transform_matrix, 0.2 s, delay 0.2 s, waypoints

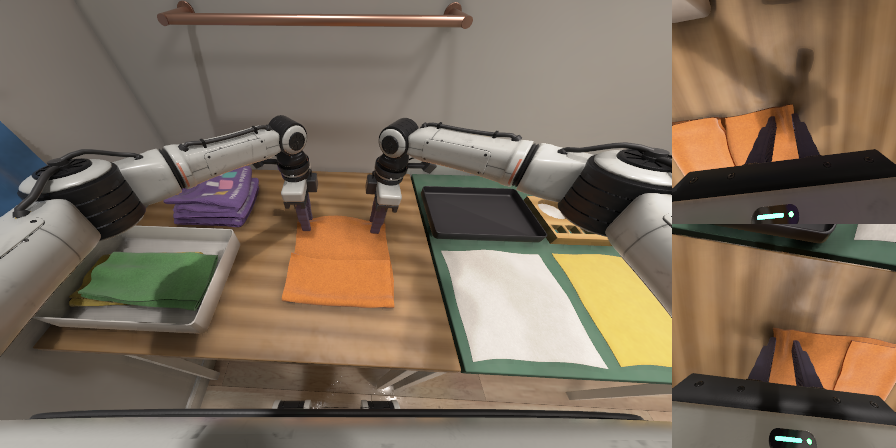R 555 -108 796, 1 5 -100, -100 5 -1, 30. L 563 83 796, 0 -5 -100, 100 -5 0, 30. Base. Head 0 50. Camera 146 0 1281, 64 0 -76, 0 -100 0
right matrix: -0.047 -0.999 0.010 0.555 -0.998 0.047 0.049 -0.108 -0.049 -0.007 -0.999 0.796; gripper: 0.030
left matrix: 0.047 0.999 0.000 0.563 0.997 -0.047 -0.053 0.083 -0.053 0.002 -0.999 0.796; gripper: 0.030
base: 0.000 0.000 0.000
head: 0.001 0.872

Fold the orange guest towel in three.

right matrix: -0.048 -0.999 0.005 0.552 -0.997 0.048 0.052 -0.109 -0.053 -0.003 -0.999 0.790; gripper: 0.022
left matrix: 0.046 0.999 0.001 0.559 0.997 -0.046 -0.054 0.083 -0.054 0.003 -0.999 0.791; gripper: 0.023
